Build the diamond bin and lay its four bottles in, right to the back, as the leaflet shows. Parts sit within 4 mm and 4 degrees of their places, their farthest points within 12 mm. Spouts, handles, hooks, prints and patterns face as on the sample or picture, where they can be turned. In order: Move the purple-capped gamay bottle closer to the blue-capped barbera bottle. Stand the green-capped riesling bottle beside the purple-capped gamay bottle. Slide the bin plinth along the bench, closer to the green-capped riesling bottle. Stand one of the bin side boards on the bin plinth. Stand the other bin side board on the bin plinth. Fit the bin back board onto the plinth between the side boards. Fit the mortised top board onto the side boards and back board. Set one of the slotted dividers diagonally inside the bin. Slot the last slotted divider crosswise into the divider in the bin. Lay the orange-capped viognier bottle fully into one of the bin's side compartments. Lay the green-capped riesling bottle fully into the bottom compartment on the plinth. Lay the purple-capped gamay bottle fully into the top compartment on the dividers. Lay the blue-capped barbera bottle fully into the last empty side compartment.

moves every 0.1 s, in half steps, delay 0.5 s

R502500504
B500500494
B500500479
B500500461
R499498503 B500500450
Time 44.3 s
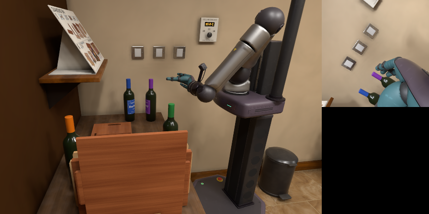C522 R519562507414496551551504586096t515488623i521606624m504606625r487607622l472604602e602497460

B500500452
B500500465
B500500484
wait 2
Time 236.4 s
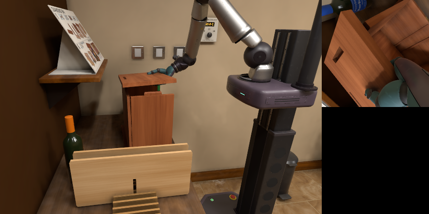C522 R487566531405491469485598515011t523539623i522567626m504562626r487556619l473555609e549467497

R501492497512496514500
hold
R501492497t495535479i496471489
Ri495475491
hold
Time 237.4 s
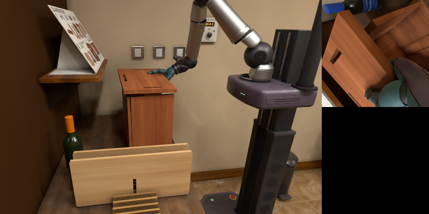C522 R487566530407486465477594524011t522538623i524566627m504561626r487556619l473555609e547469498

R505500497495500498500
R505498497495500498500t496537479
R504498498
hold
hold
R502496499496500502500
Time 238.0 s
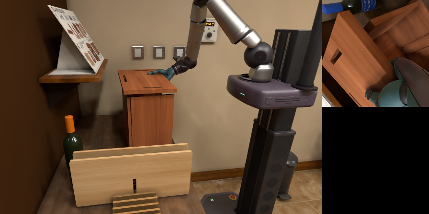C522 R487567530407487466478595523011t521538623i524566627m504561626r487557619l473555609e547469498

R502496499494498501500
hold
hold
R503496501498500501500
hold
hold
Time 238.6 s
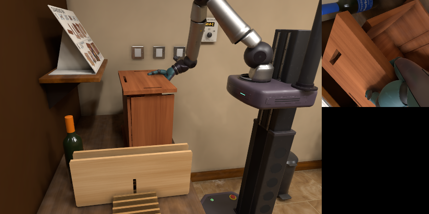C522 R488567530407488466480596521011t521537623i524566626m504561626r487557619l473555609e547469498

hold
R502498499
R502504499496500502500
R504508498496500500500
R504510498494500501500t496537478r501497500e488514502
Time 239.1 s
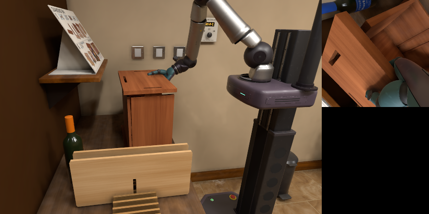C522 R487567530407488466481596519011t520537623i524566626m504561626r486558619l473555609e548469498

R502510499e485514501
R502512499e486514503
R502514499r501496499
R501514497
R504518498
R502520499
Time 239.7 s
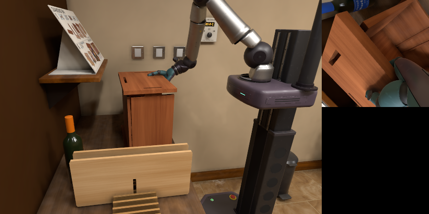C522 R488569530407488466482597517011t520537623i524566626m504561626r486558620l473555609e547470499

R503522496i496478491m501486493r500497499
R501518497
R503518494501498497500
R501496497498500501500m500487493
R502494495499500498500
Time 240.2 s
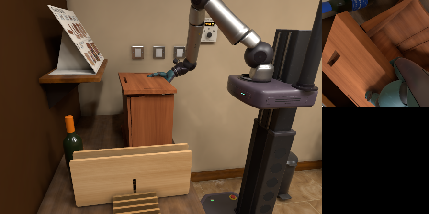C522 R488571530407487466480597516011t520535624i524563626m504559625r487556620l473555609e544473500

hold
hold
hold
hold
R503502492500498500500
